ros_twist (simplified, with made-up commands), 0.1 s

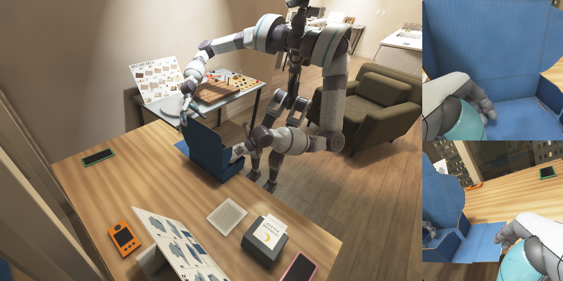R 590 -276 65, -8 77 -63, 99 0 -12, 119, tips 21 -14 152, 30 130 153, 6 130 154. L 709 47 29, 5 -54 -84, -100 -3 -4, 40, tips 21 -28 153, 29 -88 155, 6 -89 154. Base. Camera 1297 519 751, -58 -54 -62, -70 71 4

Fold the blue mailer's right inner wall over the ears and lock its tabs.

right_twist: {linear: {x: -0.009, y: -0.036, z: -0.028}, angular: {x: 0.00, y: 0.00, z: 0.00}}
right_gripper: {position: 0.119}
right_thumb: {thumb_x: 0.000, thumb_y: 0.000, thumb_z: 0.000}
right_index: {index_x: 0.000, index_y: 0.000, index_z: 0.000}
right_middle: {middle_x: 0.000, middle_y: 0.000, middle_z: 0.000}
left_twist: {linear: {x: 0.000, y: 0.000, z: 0.000}, angular: {x: 0.00, y: 0.00, z: 0.00}}
left_gripper: {position: 0.052}
left_thumb: {thumb_x: 0.000, thumb_y: 0.000, thumb_z: 0.000}
left_index: {index_x: 0.000, index_y: 0.000, index_z: 0.000}
left_middle: {middle_x: 0.000, middle_y: 0.000, middle_z: 0.000}
cmd_vel: {linear: {x: 0.000, y: 0.000}, angular: {z: 0.00}}
